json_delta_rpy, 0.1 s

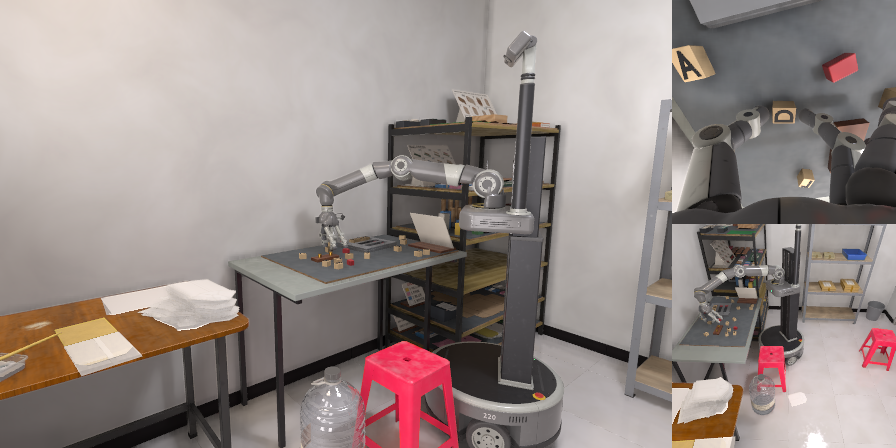R 804 48 41, -5 4 -100, -77 64 6, 40, tips 0 -33 176, 30 124 157, 0 31 178, -30 125 157. Base. Camera 26 1887 491, 37 -92 -17, -93 -37 -1

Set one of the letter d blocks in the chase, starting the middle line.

{"arm": {"grip": 0.20, "thumb": {"thumb_x": 0.0, "thumb_y": 3.1, "thumb_z": 0.0}, "middle": {"middle_x": 0.0, "middle_y": -2.6, "middle_z": 0.0}}}
